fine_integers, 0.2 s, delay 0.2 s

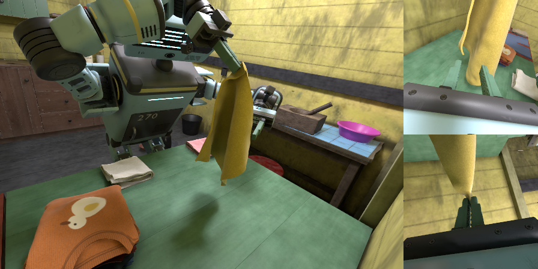R 593 -83 1172, 74 22 -64, -27 96 1, 4. L 589 29 987, 35 -89 -30, -93 -37 0, 37. Base. Camera 888 -439 1203, -66 63 -41, 65 75 12
59307,-8317,117195,-3106,22490,1559,389,58893,2872,98745,17422,-11773,12768,3697,0,0,0

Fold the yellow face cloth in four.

59057,-8645,117178,-1530,22627,813,0,59647,1257,98924,18639,-10291,13424,3697,-15,-1,0
